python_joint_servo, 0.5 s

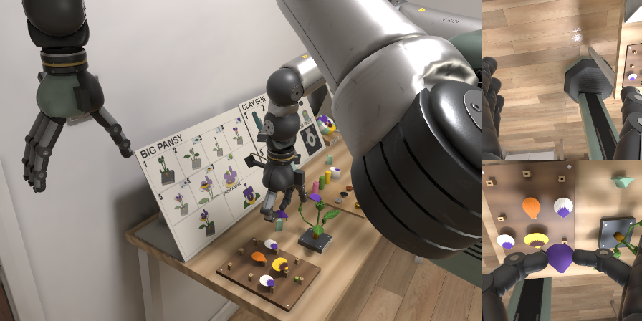R joints 99 14 -116 100 -69 4 -110, 486 -61 141, -1 -6 -100, 24 -97 5, 23, tips 0 -23 129, 23 90 139, 0 18 131, -23 87 140. L joints 122 -23 110 89 84 29 -63, 562 342 379, 0 0 -100, 0 -100 0, 126, tips 0 76 145, 23 -74 147, 0 -74 147, -23 -74 147. Torso joints 814. Base. Camera -13 533 667, 65 -61 -45, -67 -74 3
right.servo_j([1.722, 0.246, -2.021, 1.737, -1.197, 0.074, -1.914])
right.gripper.move(0.023)
right.move_thumb(0.000, -0.023, 0.129)
right.move_index(0.023, 0.090, 0.139)
right.move_middle(0.000, 0.018, 0.131)
right.move_ring(-0.023, 0.087, 0.140)
left.servo_j([2.121, -0.394, 1.917, 1.554, 1.463, 0.503, -1.100])
left.gripper.move(0.126)
left.move_thumb(0.000, 0.076, 0.145)
left.move_index(0.023, -0.074, 0.147)
left.move_middle(0.000, -0.074, 0.147)
left.move_ring(-0.023, -0.074, 0.147)
torso.move(0.814)
base.move(0.000, 0.000, 0.000)

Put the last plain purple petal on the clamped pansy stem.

right.servo_j([1.819, 0.583, -2.144, 1.977, -1.038, -0.036, -2.504])
right.gripper.move(0.008)
right.move_thumb(0.000, -0.020, 0.128)
right.move_index(0.023, 0.094, 0.136)
right.move_middle(0.000, 0.014, 0.129)
left.servo_j([2.117, -0.394, 1.918, 1.556, 1.459, 0.499, -1.102])
torso.move(0.816)
